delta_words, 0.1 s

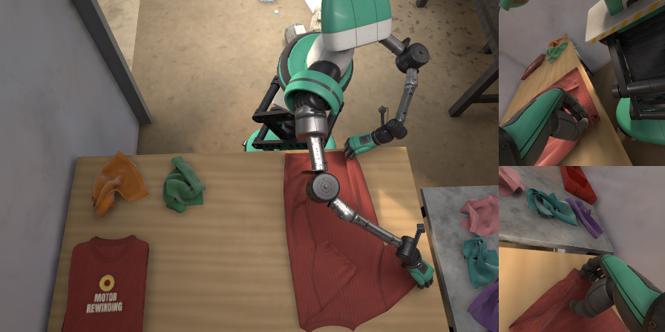R 602 1349 169, 1 100 0, 83 0 -56, 52, tips 15 13 125, 21 80 126, 4 81 125, -13 81 122, -27 83 109. L 421 1324 648, -6 100 0, 99 6 8, 0, tips 16 -44 122, 21 -58 125, 4 -56 125, -12 -52 122, -27 -54 109. Base. Camera 2176, 0 92 40, 100 0 0

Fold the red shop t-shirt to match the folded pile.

R left 1 down 7 away 1 tipaway 0 open 1t500500500i500500500m500500500r500500500 L right 0t501486494i499513495m500504498r500500500l500500500 B500500500
